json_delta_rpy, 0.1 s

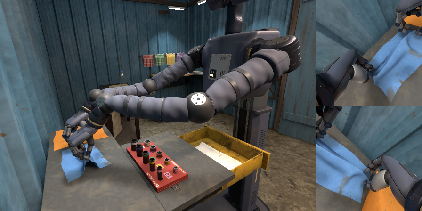R 763 -181 849, 13 2 -99, 94 31 13, 24, tips 15 27 124, 24 66 126, 6 67 126, -10 40 66, -22 39 59. L 725 2 860, 0 0 -100, -100 5 0, 0, tips 18 -38 124, 23 -50 126, 5 -38 120, -10 -43 56, -22 -42 51. Base. Camera 656 609 1207, -35 -89 -29, -93 38 -5

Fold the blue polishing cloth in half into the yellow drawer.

{"right": {"position": {"x": -1.5, "y": -1.6, "z": 0.7}, "rotation": {"roll": -0.3, "pitch": 0.8, "yaw": 0.0}, "grip": 0.26}}
